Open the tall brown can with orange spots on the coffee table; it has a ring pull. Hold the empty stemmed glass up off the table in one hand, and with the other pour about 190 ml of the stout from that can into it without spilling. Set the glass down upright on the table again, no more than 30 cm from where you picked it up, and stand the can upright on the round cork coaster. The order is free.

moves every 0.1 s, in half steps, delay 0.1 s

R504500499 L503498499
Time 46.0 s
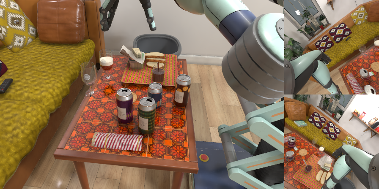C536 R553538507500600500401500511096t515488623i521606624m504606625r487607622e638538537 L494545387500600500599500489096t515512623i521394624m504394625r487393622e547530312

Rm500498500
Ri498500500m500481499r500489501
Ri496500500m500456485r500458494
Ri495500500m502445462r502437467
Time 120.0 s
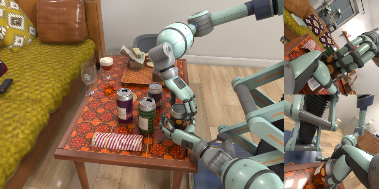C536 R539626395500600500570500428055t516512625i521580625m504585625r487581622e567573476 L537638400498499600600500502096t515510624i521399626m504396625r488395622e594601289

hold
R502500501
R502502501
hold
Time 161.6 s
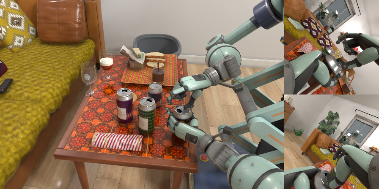C536 R533616389453587485417450474033t515515613i515583615m506544574r490540566e595603483 L539631400497501600600504503042t515476624i522403626m504435625r488422621e598601286

R511496504
R514490503t500498500
R514484503t500497500
R512476502t500497499e486488504
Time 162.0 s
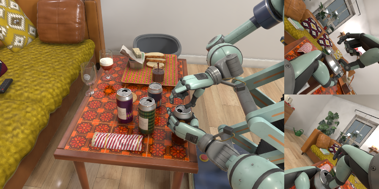C536 R535615390452587485417450474035t516514614i515583615m506544574r490540566e595603484 L539631400497502600600505503042t515476624i522403626m504435625r488422621e598601286

R508472501
R504480499
Rt499499500 Lt501491499i499504501
hold
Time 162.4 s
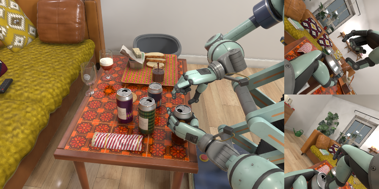C536 R536610390452587485417450474037t516511613i515583615m506544574r490540566e593602484 L539631400497502600600505503042t515476624i522403626m504435625r488422621e598601286

R503498499
R502496501t500498502i500501502 Lt501492499i499504501
R499486504t500498503i500502503 Lt500497500i500502501m500501500
R493472508t500499502i500501502 Lt499500500i501500500m500499500
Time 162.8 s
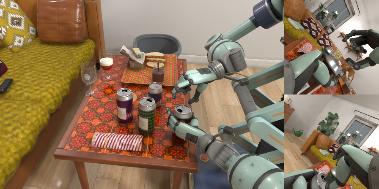C536 R536610391452587485417450474039t515510614i515584616m506544574r490540566e593602484 L539631400497502600600505503043t515477624i522402626m504435625r488422621e598601286

R484458516497504501500t500497505i500504505 Lt499500500i500501500r500499500
R474450525494508500500t500497505i500501503 Lt500499499i500501500m500498500r500498500
R463458538489514500500t500497505i500503506 Lt500499499i499499500m500498500r500498500
R454470547482520502500i500500502e502486526 Lt500501500i500498500m500497500r500497500
